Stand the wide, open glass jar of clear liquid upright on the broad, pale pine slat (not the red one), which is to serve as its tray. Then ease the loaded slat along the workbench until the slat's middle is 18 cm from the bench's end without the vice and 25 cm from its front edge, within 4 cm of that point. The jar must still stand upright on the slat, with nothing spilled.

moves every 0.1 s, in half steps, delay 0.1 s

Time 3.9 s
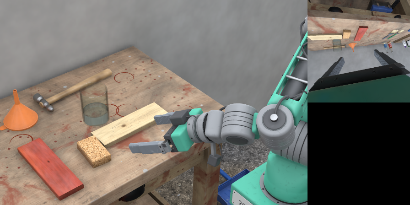C537 R494706493423547544451501413110e602643514

hold
R499500504496502501500
R497502511492504502500
R492504523485510504500
R485508537474516505500
R481512553461524508500
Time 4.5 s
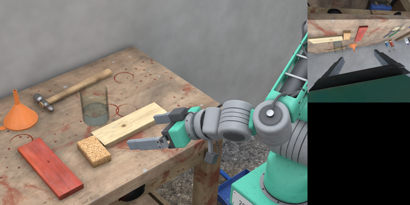C537 R493707496424548544447493416110e603643515

R476514566451528511500
R474516573445532513500
R473516578443534513500
R471518578442536514500
R471518578442534514500
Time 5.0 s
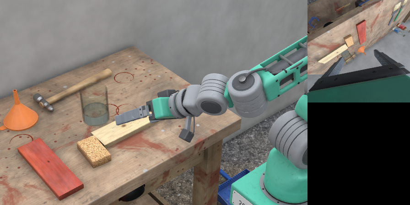C537 R485712516431561538429450450110e616645511

R471520578442534514500
R471518576442534514500
R471520576442536514500
R469520577442534514500
R469522579445538511500
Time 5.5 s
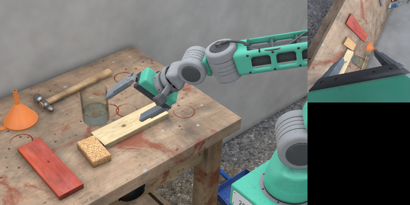C537 R478717536433569525430429506110e610643498

R470524581450546505500
R472526580452550500500
R472526580452550498500
R474524580454550498500
R472526580454550498500
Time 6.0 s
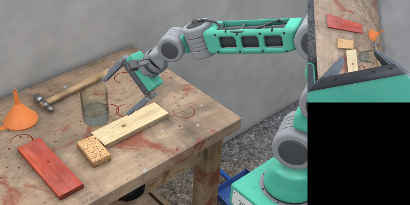C537 R471723558442579520447444564110e589642504

R471526576454550500500
R471526578454550500500
R473526576454550500500
R473528576456548497500
R474526567460544498500
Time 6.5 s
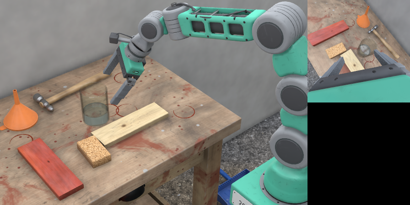C537 R464729576449585511480476595110e574645516

R478520556467536501500
R484514540475528500500
R490510525484518500500
R495504512
R499500504498502501500
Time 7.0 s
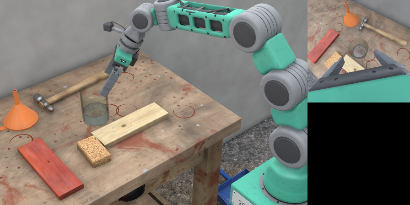C537 R460734587452588503505500600110e563653530

hold
hold
R499502498
R494506500
R487514499
R477530500
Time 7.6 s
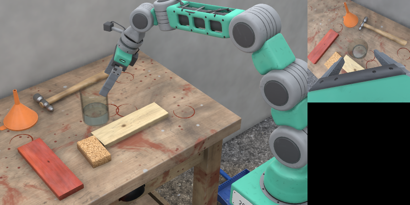C537 R459735588452588503505500600110e562654531

R471546500
R465562501
R463568502
R463564502
R469554502
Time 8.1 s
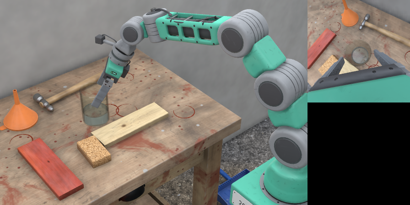C537 R451747588452588502505500600110e555660535

R479540499
R485526500501502502460
R492514500501502502460
R496508501500500500460
R498504501
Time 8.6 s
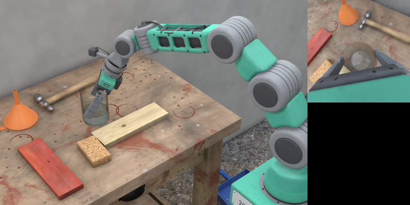C537 R446757588451587503506500600110e550666537

hold
R500500500500500500460
R500498500500500500460
R500498500500500500490
R500498500500500500490
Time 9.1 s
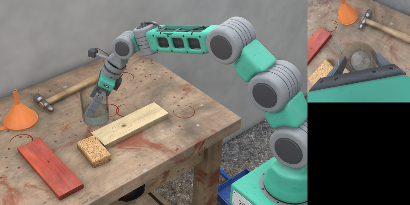C537 R446757588452588502505500600090e550666537

R500498500500500500490
hold
hold
hold
hold
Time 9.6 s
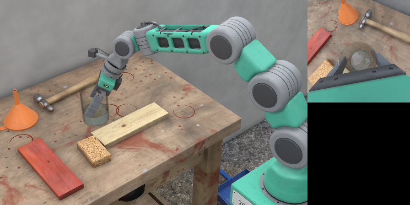C537 R446757588452588503505500600090e550666537

hold
hold
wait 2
R500488500
R500476500
R502454499
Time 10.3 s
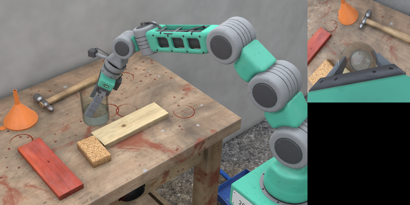C537 R446756588452588502505500600090e550665537

R506440498
R515440496500496500500
R527452491500490500500
R530470490500480500500
R531486485500472500500
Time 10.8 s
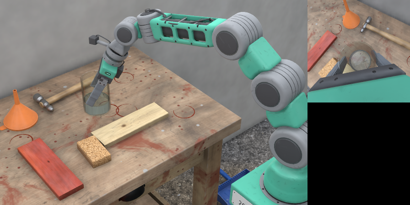C537 R449744587452588500500500600090e555660535

R534498487500468500500
R541502485500468500500
R545502484500468500500
R545502482498468501500
R547502481498468501500
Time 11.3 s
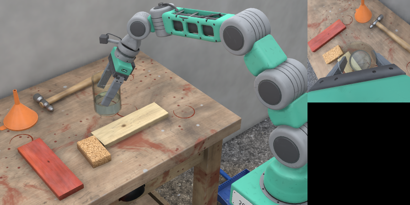C537 R459743583453587487473500596090e559660538

R547504483500468500500
R547504483500468500500
R547506483499468498500
R542504487499472498500
R536502488500476500500
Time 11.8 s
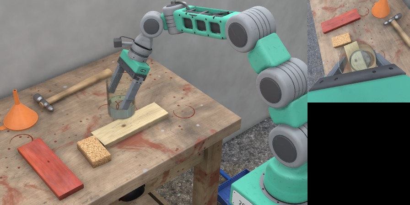C537 R471745578459587474446500584090e562660541

R527502491500482500500
R517502493500490500500
R507500496499496498500
hold
hold
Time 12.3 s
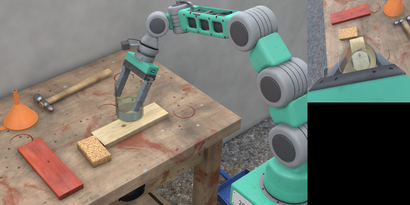C537 R476745577463588470437500578090e563660542

hold
hold
R500502500
R502508499
R502518499
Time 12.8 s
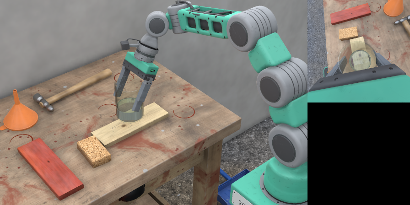C537 R476746577463588470437500578090e563660542

R502524499
R500522500
R500514500
R500510500
R502508499
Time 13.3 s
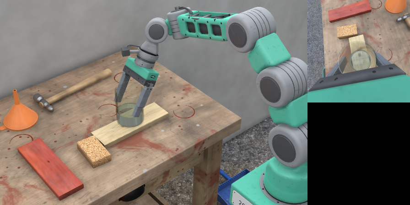C537 R476752576463588470437500578090e562661542

hold
hold
hold
R500500500500500500520
hold
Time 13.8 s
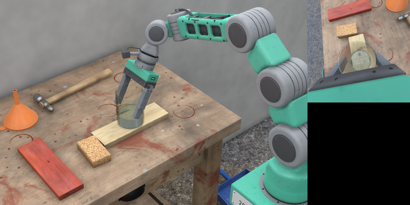C537 R476753576463588470437500578090e562661543

hold
R500498500
hold
hold
hold
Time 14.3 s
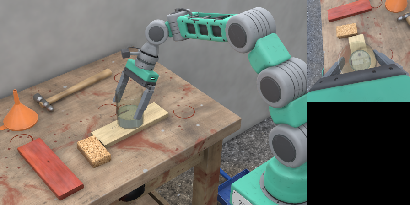C537 R476752576463588470437500578108e562661542

hold
R505502503
R511502510
R524504520
R539508531502500499500
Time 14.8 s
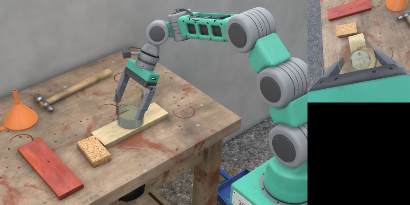C537 R478753578463588470437500578110e563662543

R550512540501500498500
R558512547503498497500
R559514550503500497500
R556512545503500495500
R547510537
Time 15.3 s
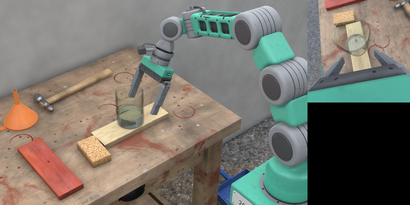C537 R490756588464589471437499578110e567662546

R530506527
R516504514
hold
R502500501
hold
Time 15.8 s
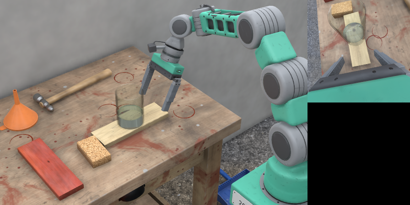C537 R498757594465589472437500578110e570663549

hold
R492510494
R487520489
R478536481
R473544478
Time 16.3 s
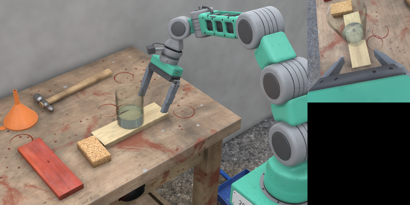C537 R496760592466589472437500578110e568664549

R476540480
R484528486502500499460
R492516492502500499460
R495510495500502500460
hold
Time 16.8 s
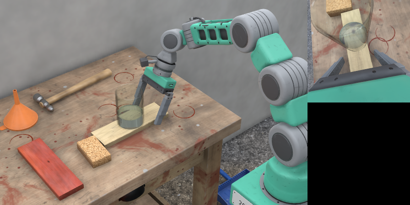C537 R491768588466590472437500577110e565665548

R500502500
R500500500500500500460
R500500500500500500460
R500500500500500500460
R500500500500500500490
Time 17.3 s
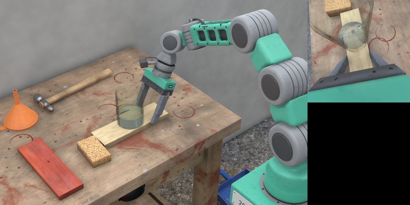C537 R491768588466590472437500578080e565665548

R500500500500500500490
R500500500500500500490
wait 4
R503500503
R506500509500502500500
R513500517500504500500
R519500526500508500500
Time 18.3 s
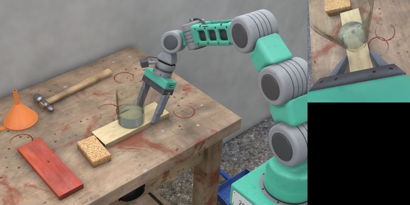C537 R492768590465590472438500578080e566666549

R526500536500510500500
R533500545500512500500
R537498552500516500500
R538498556502518499500
R537498554502516499500
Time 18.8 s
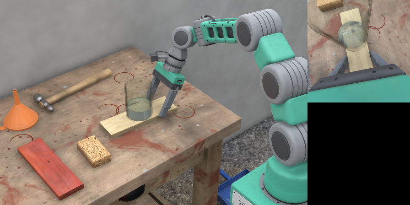C537 R500769601462590476447500585080e570667552

R539498554500516500500
R537498552500516500500
R534496549500514500500
R529496540500512500500
R522498529499508502500
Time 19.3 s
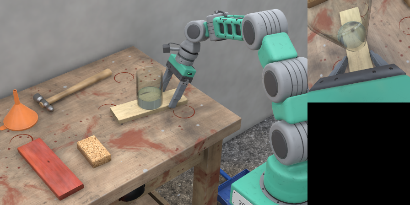C537 R510769614461590482458500591080e575669556

R516498521501506502500
R510498514
hold
hold
hold
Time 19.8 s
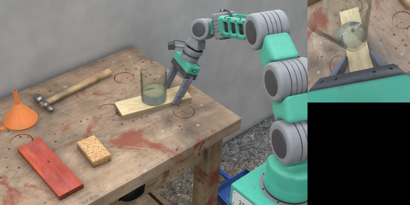C537 R512769617460590483460500592080e576670558

R500498500500502500531
hold
hold
hold
hold
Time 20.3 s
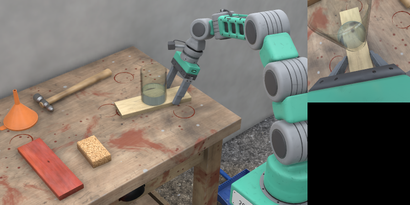C537 R512769617459590483461500592085e576669558

hold
hold
hold
hold
hold
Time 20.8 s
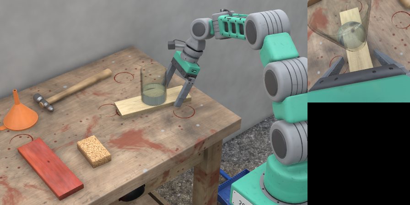C537 R512769617459590483461500592110e576669557

R502494501
R509484502
R519466507
R533446514
R547432522
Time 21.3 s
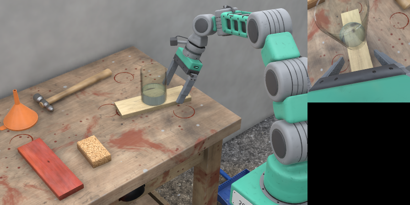C537 R515764618459590483461500592110e577668557

R561426527
R568428529
R568436529498498501500
R556450522
R538466517
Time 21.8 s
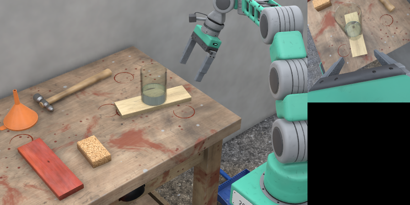C537 R531746625459590483461499592110e585667559

R520482507
hold
R502500499
hold
hold
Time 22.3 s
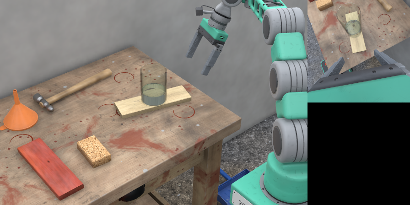C537 R535742627459590483461500592110e588670563

hold
hold
hold
hold
hold
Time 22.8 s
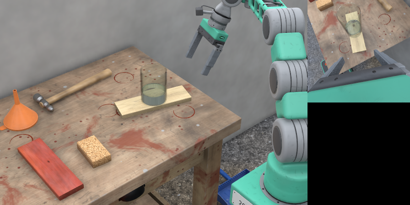C537 R535742626459590482461500592110e588670563

hold
hold
hold
hold
hold
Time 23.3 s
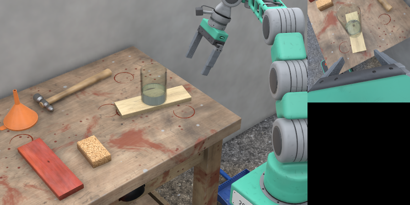C537 R535742626459590482461500592110e588670563

done
